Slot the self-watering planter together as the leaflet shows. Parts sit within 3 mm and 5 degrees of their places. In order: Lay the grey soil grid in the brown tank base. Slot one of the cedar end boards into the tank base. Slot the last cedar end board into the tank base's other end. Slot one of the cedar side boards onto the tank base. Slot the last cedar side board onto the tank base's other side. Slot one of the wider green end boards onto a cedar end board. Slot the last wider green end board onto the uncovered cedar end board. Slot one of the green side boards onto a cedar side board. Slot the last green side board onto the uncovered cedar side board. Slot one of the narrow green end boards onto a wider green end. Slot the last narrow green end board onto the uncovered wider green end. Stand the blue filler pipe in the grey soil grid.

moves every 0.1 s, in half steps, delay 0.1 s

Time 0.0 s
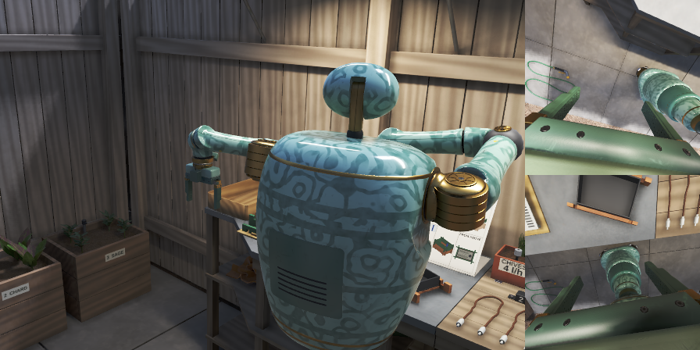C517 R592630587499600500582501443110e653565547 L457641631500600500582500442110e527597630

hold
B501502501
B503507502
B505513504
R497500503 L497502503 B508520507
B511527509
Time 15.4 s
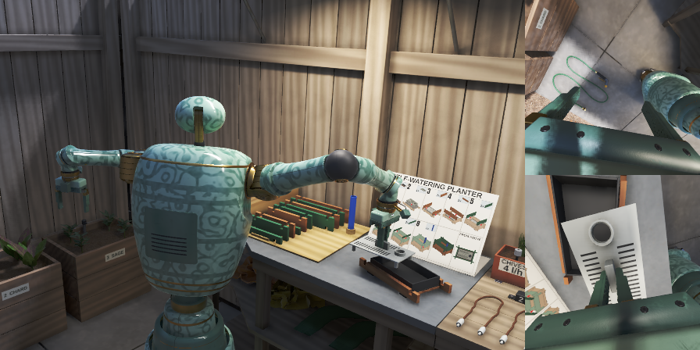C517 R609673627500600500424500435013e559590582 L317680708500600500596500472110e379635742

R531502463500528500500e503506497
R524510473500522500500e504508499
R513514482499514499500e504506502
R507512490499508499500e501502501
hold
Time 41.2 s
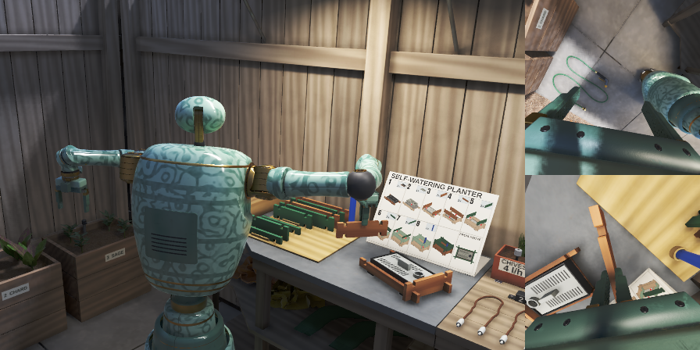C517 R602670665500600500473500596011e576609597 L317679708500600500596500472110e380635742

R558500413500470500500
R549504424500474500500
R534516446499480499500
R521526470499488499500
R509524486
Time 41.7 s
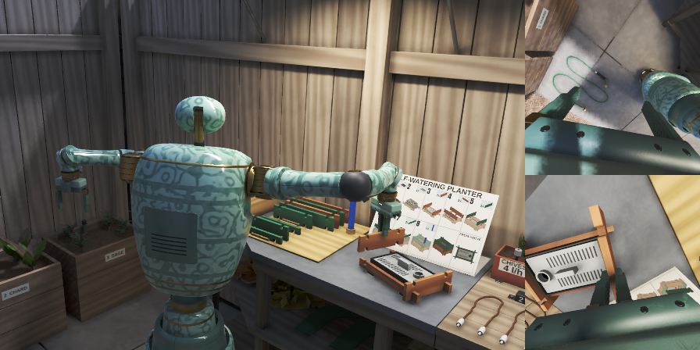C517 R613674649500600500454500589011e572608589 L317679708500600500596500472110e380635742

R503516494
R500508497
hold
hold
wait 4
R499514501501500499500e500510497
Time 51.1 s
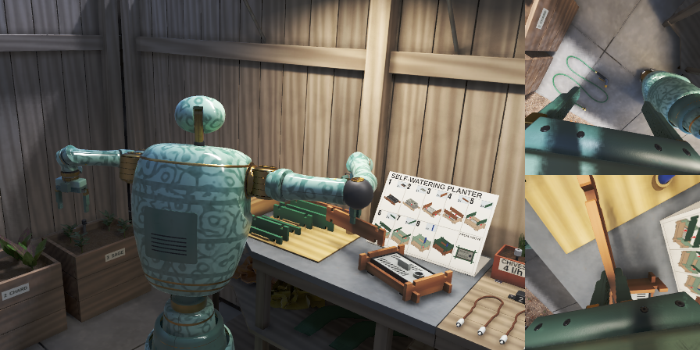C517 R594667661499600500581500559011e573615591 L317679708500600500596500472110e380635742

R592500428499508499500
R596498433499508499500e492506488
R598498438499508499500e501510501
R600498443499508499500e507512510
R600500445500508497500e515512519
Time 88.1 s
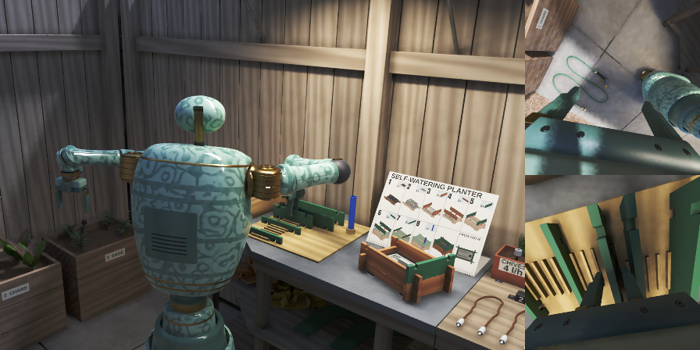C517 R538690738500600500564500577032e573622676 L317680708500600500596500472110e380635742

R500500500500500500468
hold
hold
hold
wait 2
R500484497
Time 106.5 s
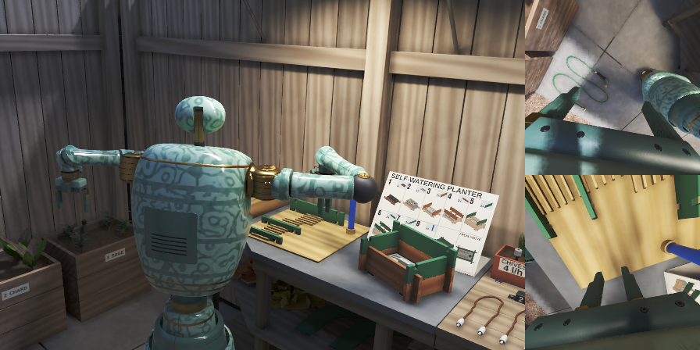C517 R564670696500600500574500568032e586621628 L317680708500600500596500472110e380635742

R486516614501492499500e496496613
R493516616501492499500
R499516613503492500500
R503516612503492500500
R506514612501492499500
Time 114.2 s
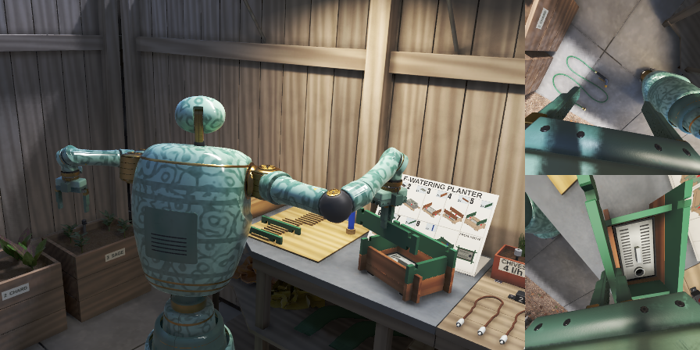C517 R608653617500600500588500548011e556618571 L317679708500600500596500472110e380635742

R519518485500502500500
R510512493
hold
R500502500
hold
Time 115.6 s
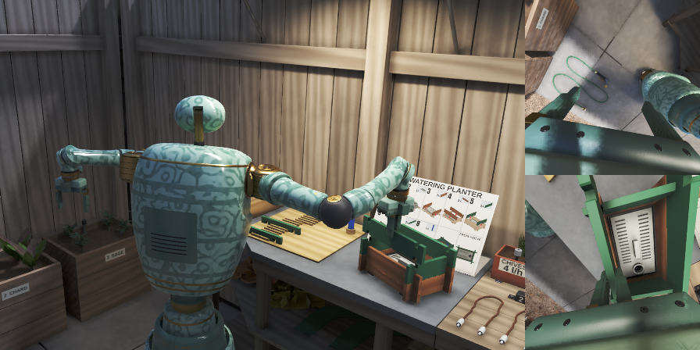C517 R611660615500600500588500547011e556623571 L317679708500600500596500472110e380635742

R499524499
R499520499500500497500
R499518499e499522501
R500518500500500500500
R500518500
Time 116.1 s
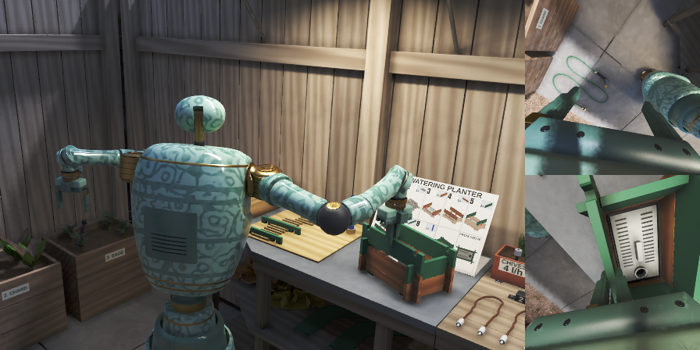C517 R611666615501600500588499547011e555628571 L317680708500600500596500472110e380635742

R500516500
R499510499
hold
hold
hold
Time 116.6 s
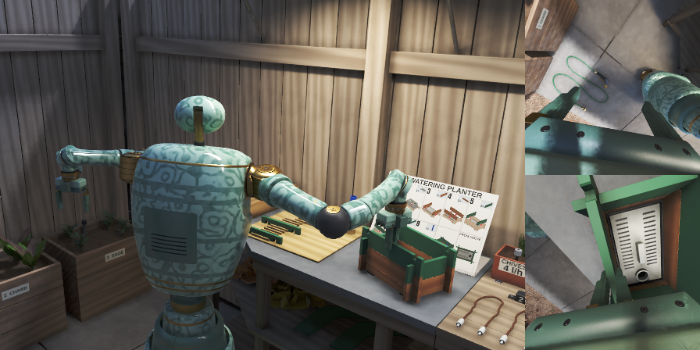C517 R611668615501600500588499547011e555630571 L317680708500600500596500472110e380635742

hold
R500500500500500500511
R500496500
R500480500
R499462501
R494448505
R487442515500498500510e506462503
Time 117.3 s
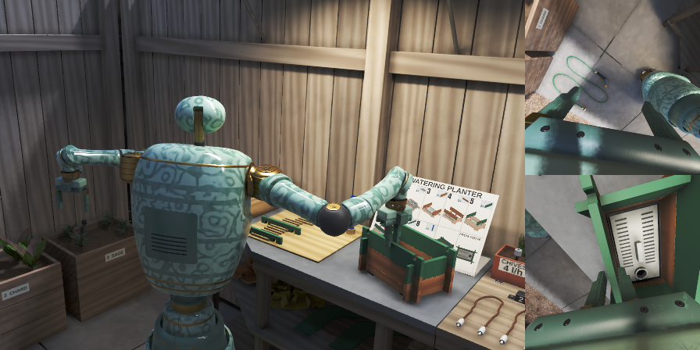C517 R610663615501600500588499547022e555624570 L317679708500600500596500472110e380635742

R469456537500496500500e507470504
R453478561500494500500e507480504
R439494576500492500500
R434500581501492501500
R430502587501490501500
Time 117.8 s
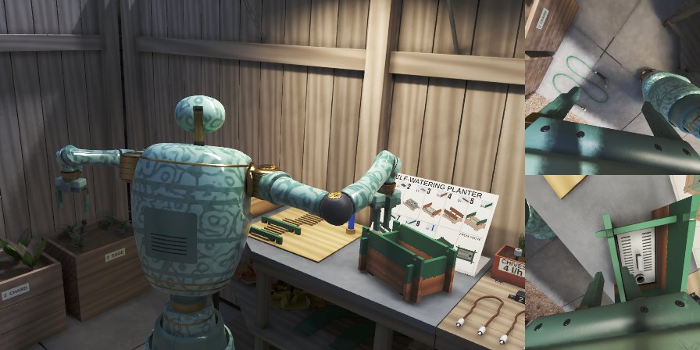C517 R600656628501600500586499551032e557618572 L317680708500600500596500472110e380635742

R430502587501490501500e531488531
R432506585500492500500e537494537
R430512587501492501500e542496545
R432522583501490501500e544498550
R433528584501490501500e549502561
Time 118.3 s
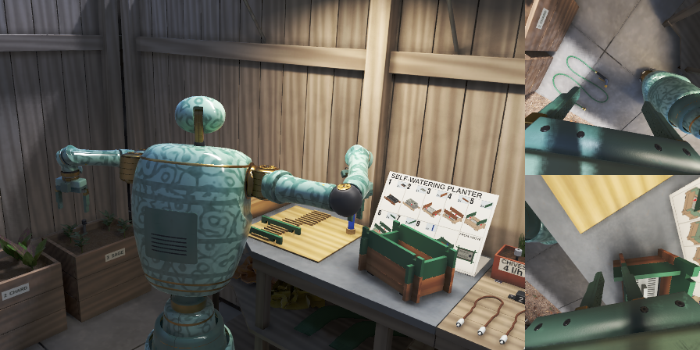C517 R582658651501600500582499558032e567615582 L317679708500600500596500472110e380635742

R435532583501492501500e551508573
R433532584501492501500
R432530583501492501500
R434532581500490500500
R435532583500490500500
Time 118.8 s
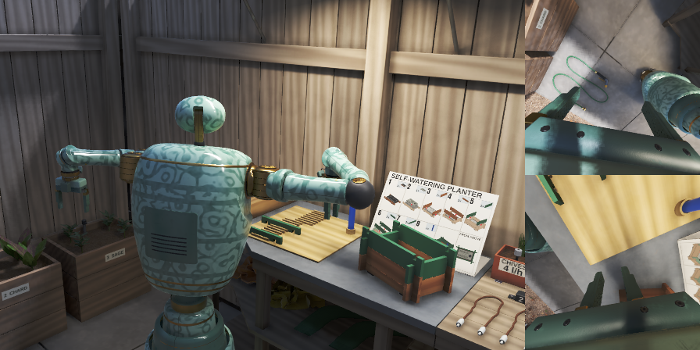C517 R565666672500600500577500564032e581617605 L317679708500600500596500472110e380635742

R435532583503492500500
R434530581503492500500
R434530581501492501500
R432530585501492501500
R433532584501492501500e490526621
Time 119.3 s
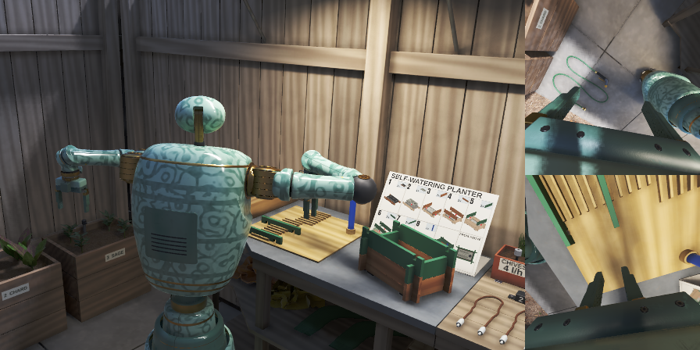C517 R548674694500600499572500570032e586626636 L317679708500600500596500472110e380635742

R432532583501490499500e483528614
R435530583501490499500e474528609
R436530578503492500500
R441530574501492501500
R456530558
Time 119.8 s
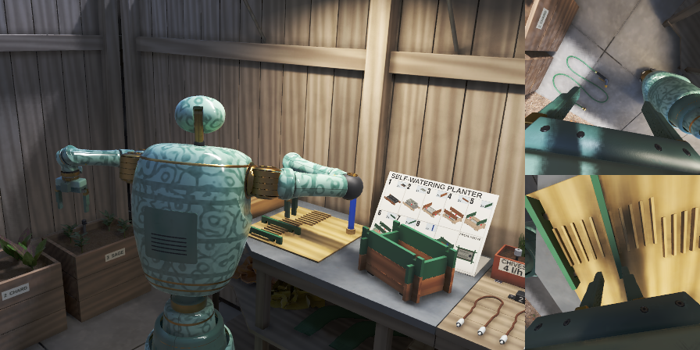C517 R530683715500600500566500575032e579633664 L317680708500600500596500472110e380635742

R470528539503496500500
R485522519
R493516510
hold
hold
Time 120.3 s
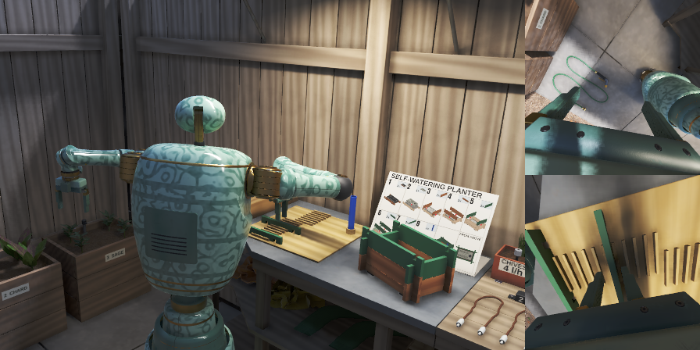C517 R524689722500600500564500577032e575636670 L317679708500600500596500472110e380635742

hold
hold
R500500500
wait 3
R501506499
R501514499499498499500
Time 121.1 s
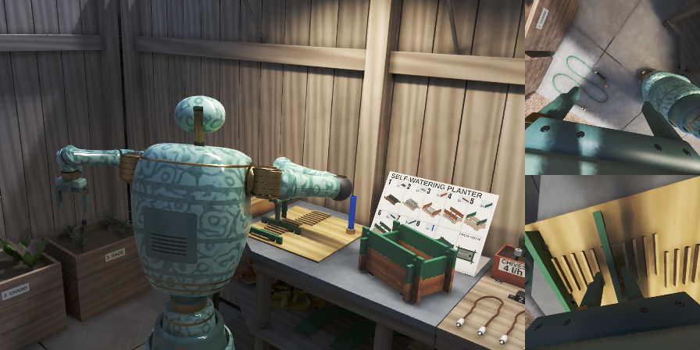C517 R525689722500600500564500577032e575637670 L317680708500600500596500472110e380635742

R501522499
R499526499500500500500
R499522499
R500516500
R500508500
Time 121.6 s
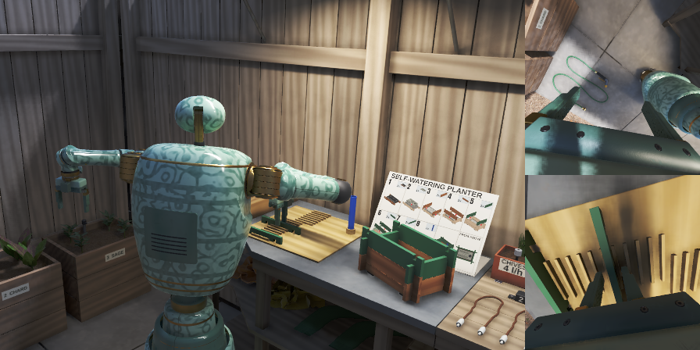C517 R525695722500600500564500577032e574640669 L317679708500600500596500472110e380635742

hold
R500500497
R500500497500500500468
R500500500
hold
hold
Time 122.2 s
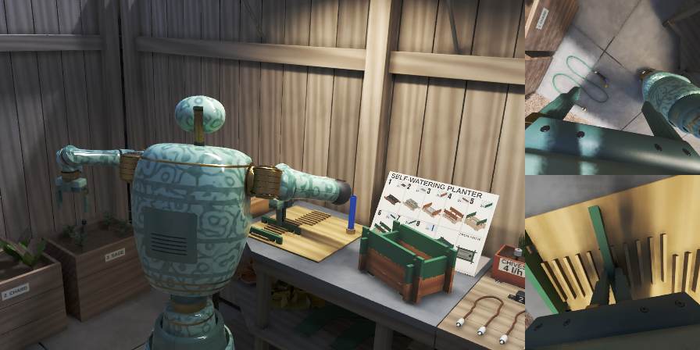C517 R525695722500600500564500577011e574640669 L317680708500600500596500472110e380635742

hold
hold
R500482500
R501464499
R507444490500504500500
R519434479500510500500
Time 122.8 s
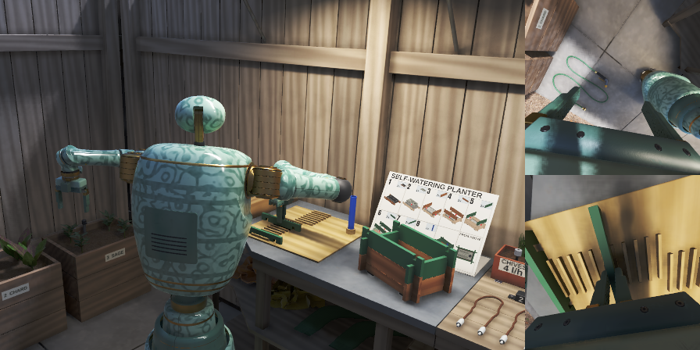C517 R525689722500600500565500576011e575636669 L317680708500600500596500472110e380635742

R540438458500520500500
R560452436500528500500
R571460423500534500500
R572462419497536500500
R572462419497536500500
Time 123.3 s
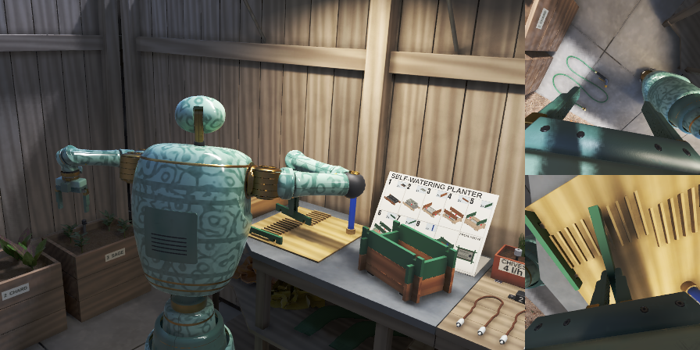C517 R540676706500600500581500558011e584626649 L318679708500600500596500472110e380635742

R575462419497538500500
R575462419500536500500
R575462419500536500500
R574462418499536499500
R575462419497536500500
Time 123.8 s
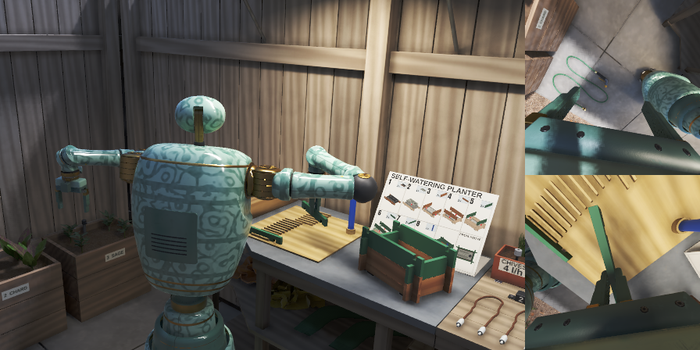C517 R559667686500600501596500529011e585620618 L317679708500600500596500472110e380635742

R575464419497538500500
R574464420499536499500
R574462420499536499500
R575462419500536500500e462496424
R576464418499538499500
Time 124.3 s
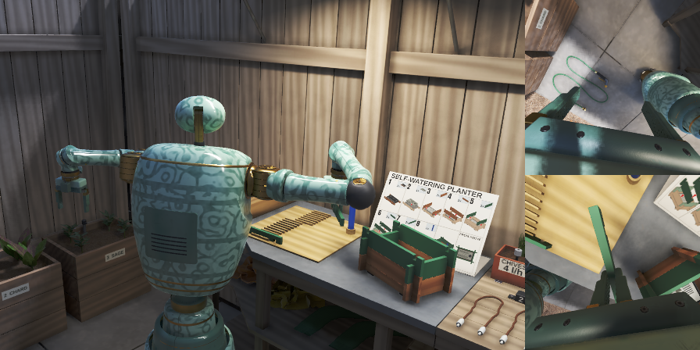C517 R578657665500600500600500497011e576617594 L317680708500600500596500472110e380635742

R575468419499536499500
R576476418499536499500e464492449
R579486415499538499500e466498455
R579494415499540499500e469502461
R579498412499540499500e474502469
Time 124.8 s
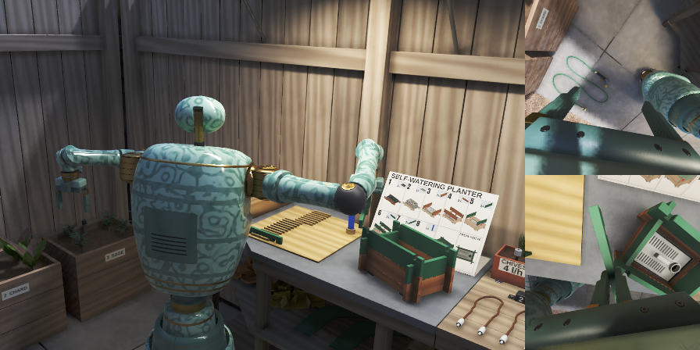C517 R597652644500600500593501464011e566616581 L317679708500600500596500472110e380635742

R578498414499538499500e481502480
R578496416499538499500e488500487
R578498416499538499500e495500494
R579498415499538499500
R579498415499538499500
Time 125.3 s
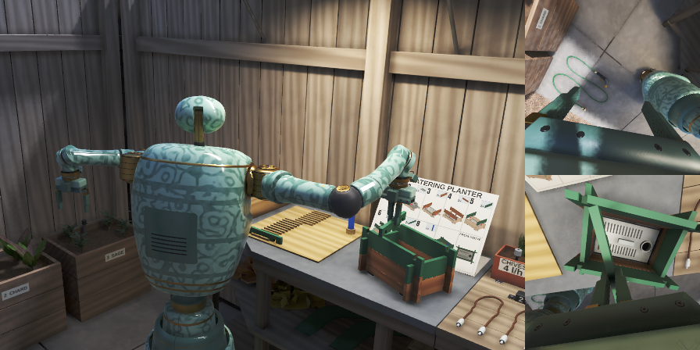C517 R617651622499600500576501435011e563616578 L317679708500600500596500472110e380635742

R579496415499538499500e515502516
R576498418497538497500e522508523
R572500422497536497500e529506531
R556506440499528499500
R537514457499518499500
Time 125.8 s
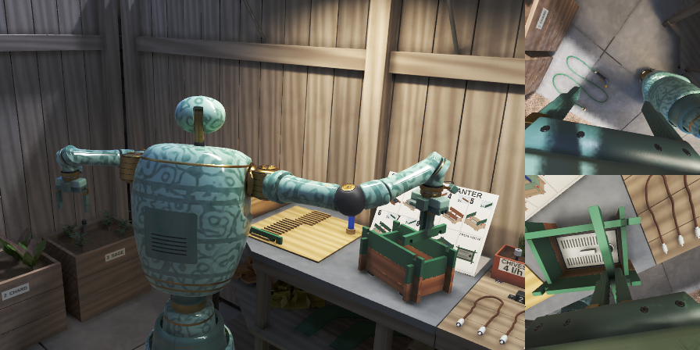C517 R636652602499600501552501414011e569617584 L318679708500600500596500472110e380635742

R523516475497510497500
R513512488499506499500
R506506495
hold
hold
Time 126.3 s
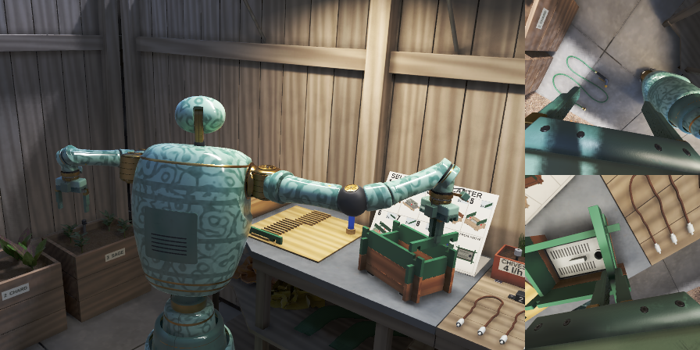C517 R639654599500600500547500412011e570618586 L317679708500600500596500472110e380635742

hold
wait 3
R499512501
R500526503499502501500
R501530501
R500528500500500500500
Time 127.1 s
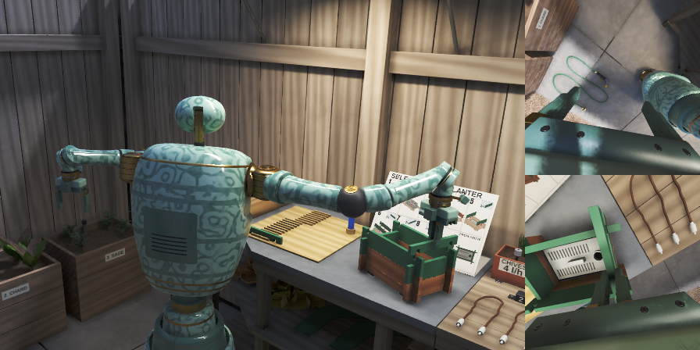C517 R639659599499600499546500411011e570620585 L317679708500600500596500472110e380635742

R499524499
R499520499
R500518500
R500518500
R500518500e500514500
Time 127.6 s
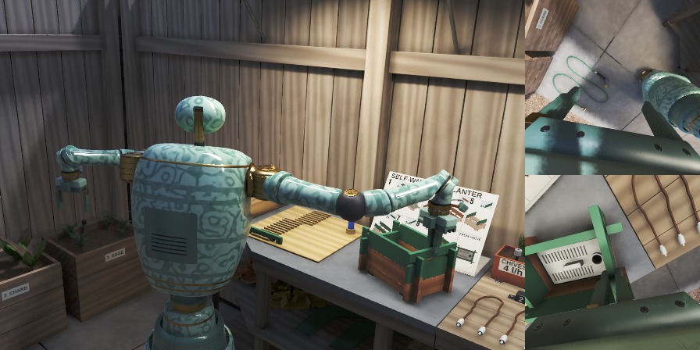C517 R639664599499600500547500412011e569622584 L317679708500600500596500472110e380635742

R499516499e499514499
R500510500
hold
hold
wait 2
R500500500500500500511
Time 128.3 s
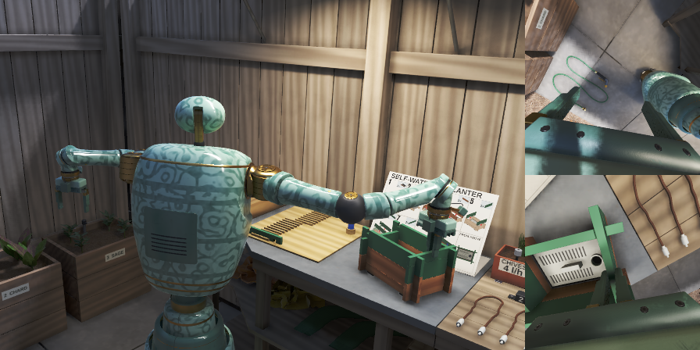C517 R639666599499600500547500412011e569624585 L317680708500600500596500472110e380635742

R500496500
R500480500
R499464501
R492452512500496500500
R485452525500490500510
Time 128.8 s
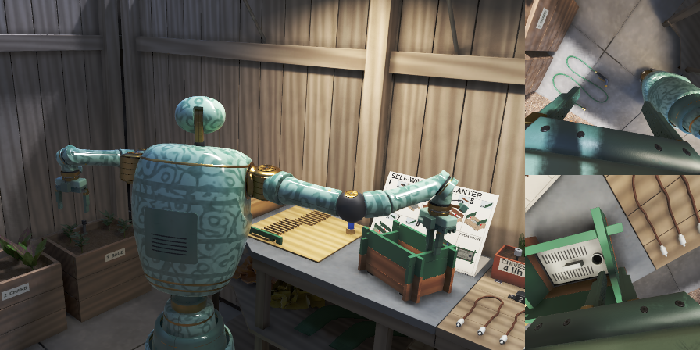C517 R639661600499600500547500412022e570621585 L317679708500600500596500472110e380635742

R473470550500482500500e492490491
R461492572500474500500e493502490
R452508586500470500500e495506491
R447512593501468501500e496504496
R443514597501466501500e501504501
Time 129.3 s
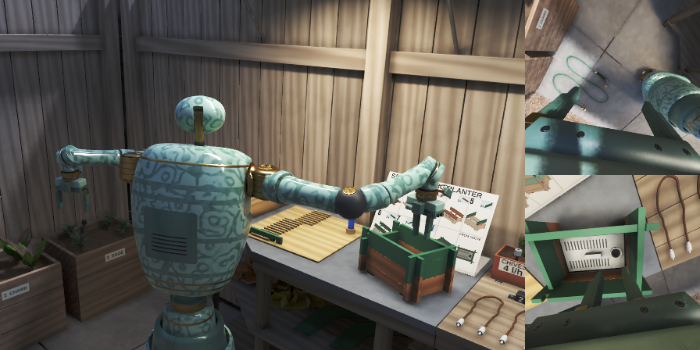C517 R630657616500600499564499423032e568620583 L317680708500600500596500472110e380635742

R443516594501464501500e507504507
R440516594501464501500e509508513
R437516591501466501500
R436516590501466501500
R432514588501464501500
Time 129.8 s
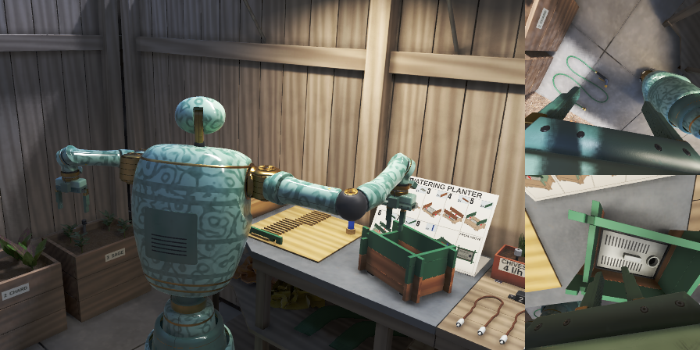C517 R614661640500600499584499446032e570621586 L317680709500600500596500472110e379635742

R429516585501462501500e520504528
R425518584501462501500e523508533
R425520578501464501500e523508536
R421522574501464501500
R417522569501464501500
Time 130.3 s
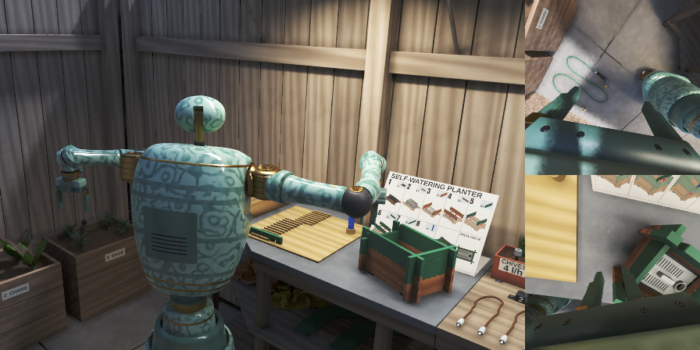C517 R596666661500600499597499476032e576622594 L317680708500600500596500472110e380635742

R413522568501462501500
R410522562501464501500
R407522559501464501500
R406522552501464501500
R402522548501462501500
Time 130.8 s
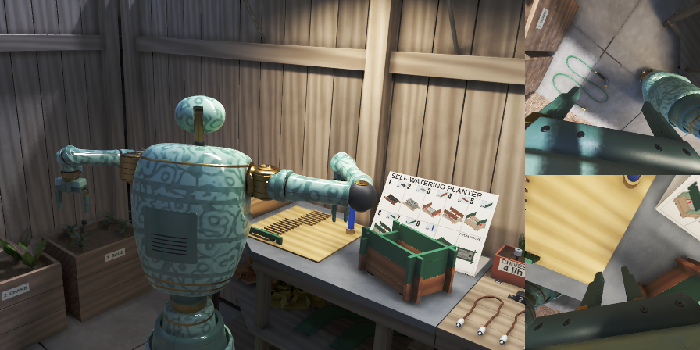C517 R573672678501600499600499509032e582621608 L317679708500600500596500472110e380635742

R399520545501464501500
R400520542500464500500
R398520538500466500500
R397522533501466501500e507504598
R397520530501466501500
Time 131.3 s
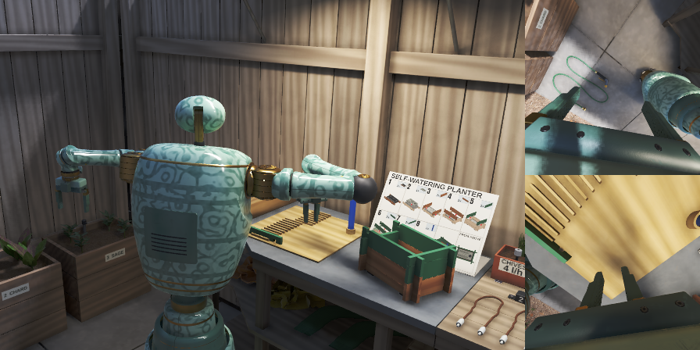C517 R546678689501600499592499540032e586622631 L317679708500600500596500472110e380635742

R397518528501466501500
R392520525500466503500
R394520525501466501500
R399520523501468501500
R406520519501470501500
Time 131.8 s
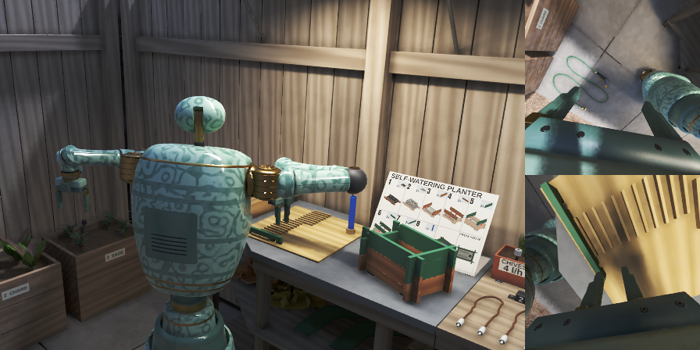C517 R519683696501600500575499566032e580625662 L317679708500600500596500472110e380635742

R429520515501478501500
R454520510500486500500
R476518506
R487514504501496501500
hold
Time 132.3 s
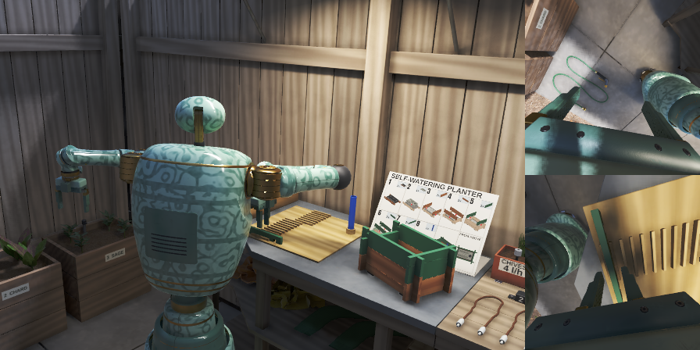C517 R505688699501600500564500576032e573628675 L317680708500600500596500472110e380635742

R499502499
hold
hold
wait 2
R501506499
R503514497
